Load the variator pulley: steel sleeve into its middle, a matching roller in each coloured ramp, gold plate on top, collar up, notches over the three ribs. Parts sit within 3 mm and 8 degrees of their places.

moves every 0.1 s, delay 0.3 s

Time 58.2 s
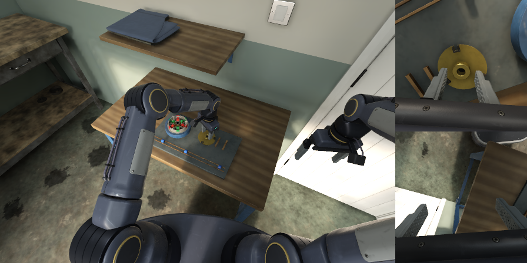C554 R598635318500600500401500511110e582536252 L513686380500600500445500584044e467584333

hold
L498499500
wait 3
L501502499503499504500
L502505499506499507500
L502507498506500507500
L500507499504500505500
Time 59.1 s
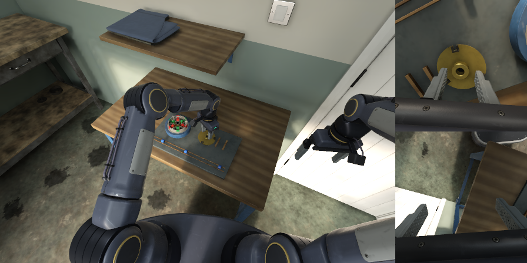C554 R598635318500600500401500511110e582536252 L512685380500600500445500584044e467584333

L499507500502500503500
L498507500500500501477
L498504499500500500500
L499502499
hold
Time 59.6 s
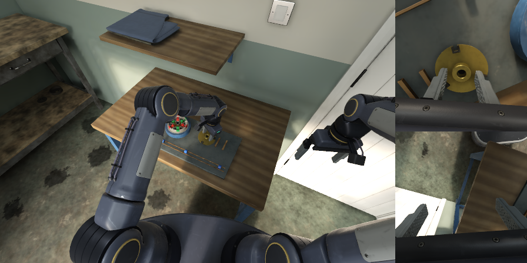C554 R598635318500600500401500511110e582536252 L513689380490599508445488583044e474584331

L499500499
hold
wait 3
L499495499
L498489500
L495479502
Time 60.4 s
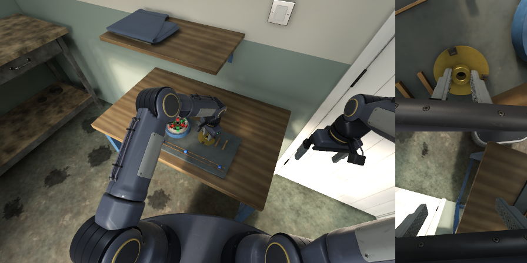C554 R598635318500600500401500511110e582536252 L513690380490599508445488583029e474585332

L489472504500499499500
L476470509499497498500
L464472515498497496500
L457478519498497496500
L453484520498497496500
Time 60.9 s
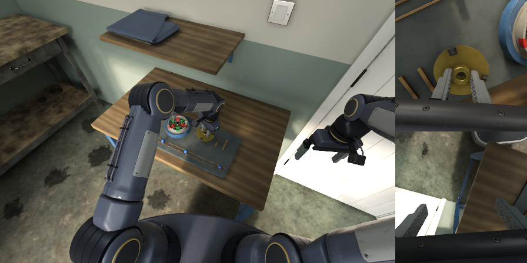C554 R598635317500600500401500511110e581536252 L510682382490599507444488582029e471580331

L453490520498496497500
L453494520498496497500
L460500517498496497500e473513505
L469504513499497496500
L480506508499498498500
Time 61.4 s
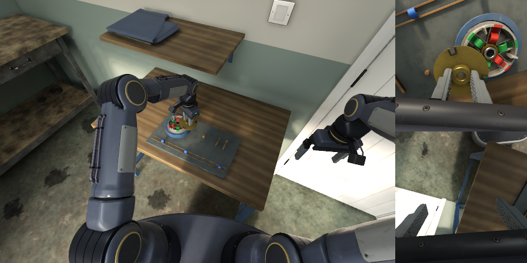C554 R598635317500600500401500511110e582536252 L487673393497600503438496579029e454577331

L490506504
L497504501
hold
hold
hold
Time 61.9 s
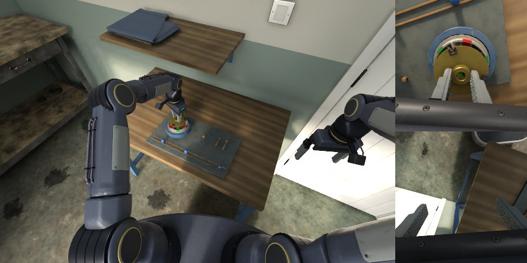C554 R598634317500600500401500511110e582536252 L475676398501600500435500576029e445582334

hold
hold
L500499498
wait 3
L500502499500500499500
L500505499500500498500
L500506499
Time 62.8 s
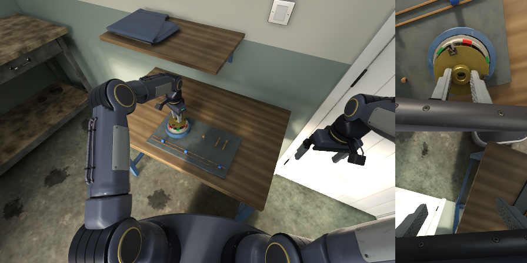C554 R598635317500600500401500511110e582536252 L475676398500600501435500576029e445582334

L499505499
L499504499
L499504499
L500504499
L500503499500500500515
